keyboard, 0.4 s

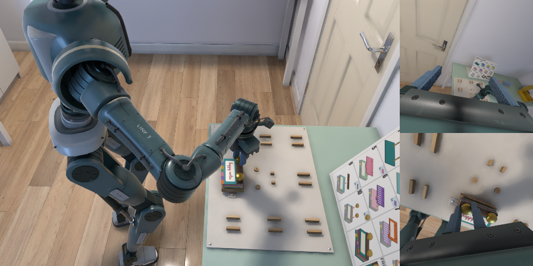R 113 852 687, 0 100 2, 54 1 -84, 23. L 9 352 1074, 86 36 -36, -27 -26 -92, 110. Base. Camera 915, -1 73 68, 100 1 0

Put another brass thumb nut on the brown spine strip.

R> e28 j1 x6
